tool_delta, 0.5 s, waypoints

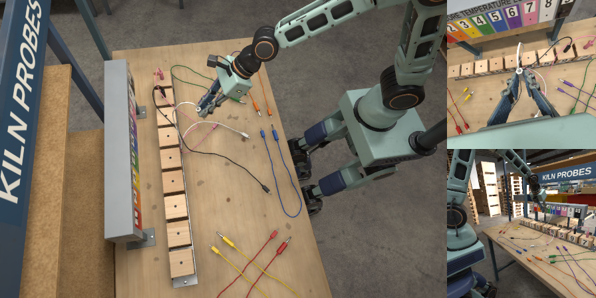R -31 748 476, -55 82 -16, -27 1 96, 16. Base. Camera 1008, 4 91 41, 100 -4 0

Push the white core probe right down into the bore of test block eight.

R550533615491530508484 B500500500
